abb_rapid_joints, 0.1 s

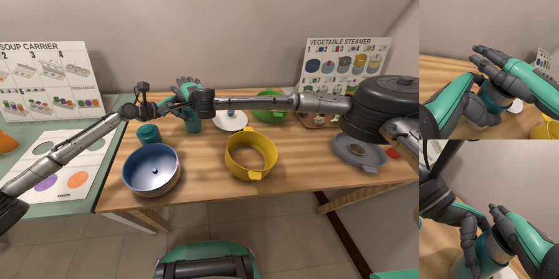R joints 98 26 -99 100 20 -58 84, 629 38 111, 44 11 -89, 86 24 45, 30, tips 56 103 74, 27 143 97, 4 154 102, -18 145 97, -40 123 85. L joints 58 41 -55 89 94 -30 33, 610 23 90, -9 -88 -46, -99 11 -1, 72, tips 15 -3 124, 23 -90 126, 5 -90 126, -10 -43 56, -22 -42 51. Torso joints 186. Base. Head -5 39. Camera 168 -7 446, 64 -6 -77, -8 -100 2
T_ROB_R: MoveAbsJ [97.8,26.4,-99.1,99.5,19.6,-57.6,84.4], vmax, fine, tool0;
T_ROB_R: g_MoveTo 29.9;
T_ROB_R: Set_thumb [55.7,103.5,74.3];
T_ROB_R: Set_index [26.6,143.2,96.8];
T_ROB_R: Set_middle [4.2,153.5,102.1];
T_ROB_R: Set_ring [-17.7,144.9,97.3];
T_ROB_R: Set_little [-40.3,122.6,84.7];
T_ROB_L: MoveAbsJ [57.7,40.6,-54.7,89.0,94.2,-29.9,33.4], vmax, fine, tool0;
T_ROB_L: g_MoveTo 72.3;
T_ROB_L: Set_thumb [15.0,-2.5,124.3];
T_ROB_L: Set_index [23.2,-89.7,125.7];
T_ROB_L: Set_middle [5.5,-89.9,125.5];
T_ROB_L: Set_ring [-9.9,-43.0,56.0];
T_ROB_L: Set_little [-21.6,-41.7,51.2];
Set_torso [186.1];
Set_base [0.0,0.0,0.0];
Set_head [-4.6,39.0];

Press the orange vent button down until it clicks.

T_ROB_R: MoveAbsJ [102.2,27.2,-97.2,101.5,26.7,-60.1,80.8], vmax, fine, tool0;
T_ROB_R: g_MoveTo 29.8;
T_ROB_R: Set_thumb [55.7,103.5,74.2];
T_ROB_R: Set_index [26.5,142.6,97.3];
T_ROB_R: Set_middle [4.1,153.6,102.0];
T_ROB_R: Set_ring [-17.6,144.4,97.4];
T_ROB_L: MoveAbsJ [57.7,41.0,-54.7,89.5,93.9,-29.7,33.8], vmax, fine, tool0;
T_ROB_L: g_MoveTo 57.4;
T_ROB_L: Set_thumb [19.8,-40.6,119.3];
T_ROB_L: Set_index [22.6,-69.8,124.8];
T_ROB_L: Set_middle [6.3,-72.0,122.7];
T_ROB_L: Set_ring [-10.0,-43.1,55.5];
T_ROB_L: Set_little [-21.2,-41.8,51.4];
Set_torso [187.0];
Set_base [0.1,0.1,0.0];
